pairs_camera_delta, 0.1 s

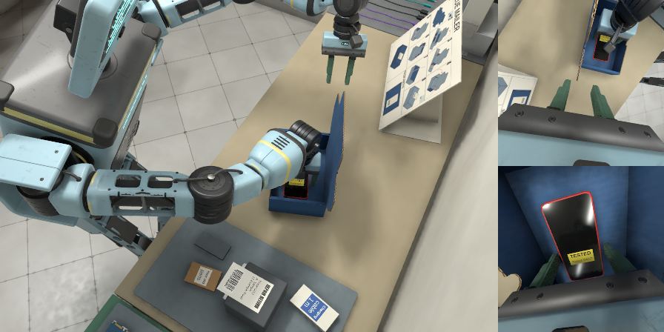R 141 42 1229, 1 55 84, 99 10 -8, 82. L 245 -239 1142, -3 81 58, -99 -10 9, 39. Base. Camera 1072, -2 -54 -84

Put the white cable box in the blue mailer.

R: position x=-1 y=-13 z=-21 | L: position x=+0 y=+0 z=+0 | base forward=+0 left=+0 turn_left=+0.0
